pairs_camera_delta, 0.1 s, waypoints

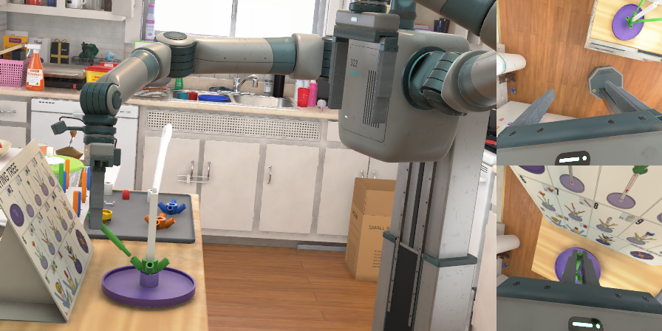R -318 120 1588, -4 100 0, -30 -1 95, 12. L 187 -98 1323, -9 97 22, -42 -23 88, 128. Camera 1519, 9 -97 -22

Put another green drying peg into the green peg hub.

R: position x=+9 y=+10 z=+4 grip=-12 | L: position x=+0 y=+0 z=+0 rotation rx=-0.1 ry=+0.0 rz=+0.1
